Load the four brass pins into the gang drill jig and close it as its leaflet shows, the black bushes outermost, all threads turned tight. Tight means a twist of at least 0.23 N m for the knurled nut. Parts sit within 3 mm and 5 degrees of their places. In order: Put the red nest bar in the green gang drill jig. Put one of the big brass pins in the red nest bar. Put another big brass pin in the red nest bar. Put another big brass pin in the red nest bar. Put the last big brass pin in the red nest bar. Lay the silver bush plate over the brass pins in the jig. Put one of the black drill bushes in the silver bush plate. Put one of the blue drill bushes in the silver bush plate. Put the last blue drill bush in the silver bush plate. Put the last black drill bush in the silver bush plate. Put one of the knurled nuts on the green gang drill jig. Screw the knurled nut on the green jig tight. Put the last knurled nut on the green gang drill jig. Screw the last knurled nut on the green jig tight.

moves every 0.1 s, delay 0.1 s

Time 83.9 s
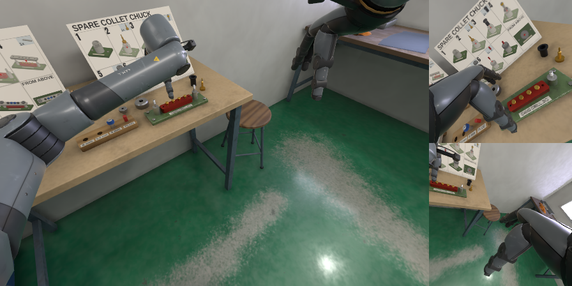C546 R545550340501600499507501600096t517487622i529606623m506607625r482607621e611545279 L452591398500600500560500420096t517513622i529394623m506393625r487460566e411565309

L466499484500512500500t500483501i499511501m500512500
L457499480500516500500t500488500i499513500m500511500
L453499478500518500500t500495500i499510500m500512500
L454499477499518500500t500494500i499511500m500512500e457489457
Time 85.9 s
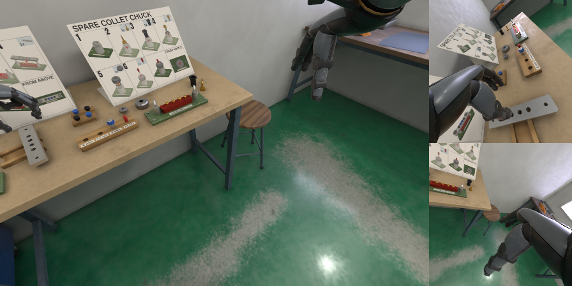C546 R545550340501600499507501600096t517487622i529606623m506607625r482607621e611545279 L356593354500600501441501419056t517489624i527416625m506417625r487460567e372540253

L491530495498514500500
L498523498499509500500e501517509
L501513499499504501500e500505506
hold
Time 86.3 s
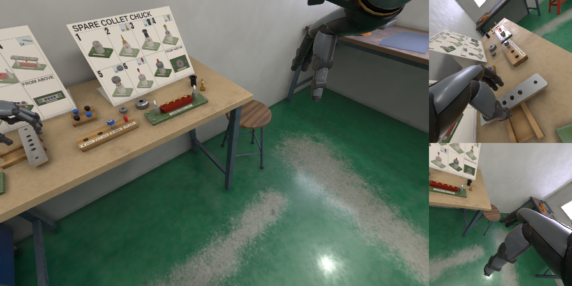C546 R545551340501600499507501600096t517487622i529606623m506607625r482607621e611545279 L352605352500600500427500431056t517489624i527416625m506417625r487460567e371553259

hold
L500500500500500500500
hold
L500501500
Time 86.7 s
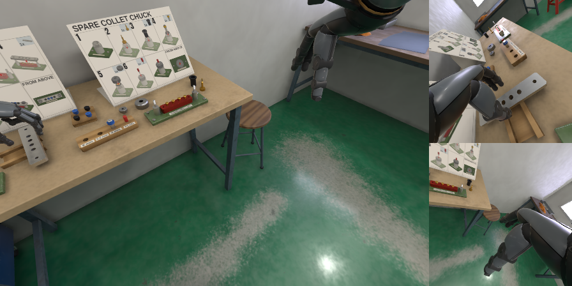C546 R545550340501600499507501600096t517487622i529606623m506607625r482607621e611545279 L352605352500600500427500432056t517489624i527416625m506417625r487460567e371552259

L500508500
L500517500
L500520501
L500516501
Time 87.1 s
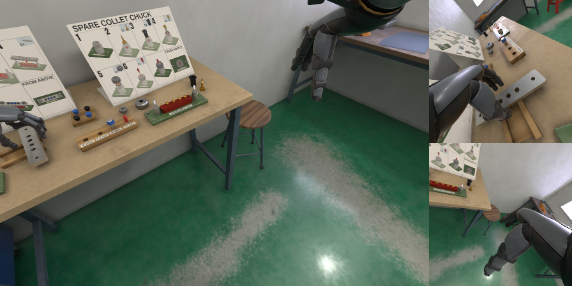C546 R545550340501600499507501600096t517487622i529606623m506607625r482607621e611545279 L352609352500600500427500432056t517489624i527416625m506417625r487460567e371554259

L500509500
hold
hold
Lt500497500i500502500m500503500
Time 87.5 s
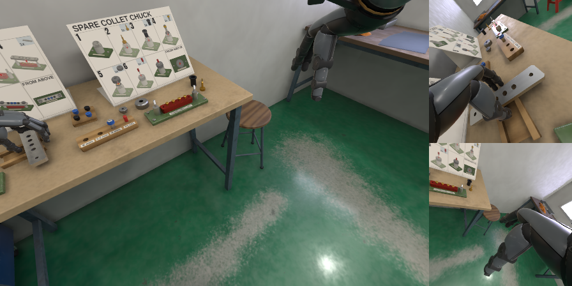C546 R545550340501600499507501600096t517487622i529606623m506607625r482607621e611545279 L352613352500600500427500432056t517489624i527416625m506417625r487460567e371556259

Lt500492500i499508500m500508500
Lt500488500i499511500m500512500
Lt500489500i499512500m500512500
Lt500490500m500505500
